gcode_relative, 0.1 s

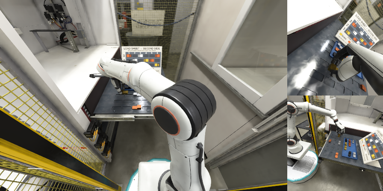R 608 333 93, 0 -9 -100, 100 -2 0, 24, tips 21 43 176, 34 88 178, 10 89 178, -14 61 79, -31 60 72. Base. Head 0 42. Camera 25 158 562, 74 0 -67, 0 -100 0

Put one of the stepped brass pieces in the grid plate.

G91 G1 X-21.7 Y8.6 Z0.2 A-0.3 B0.1 C0.2 S8.3
M100 (thumb) -0.1 -1.1 0.2
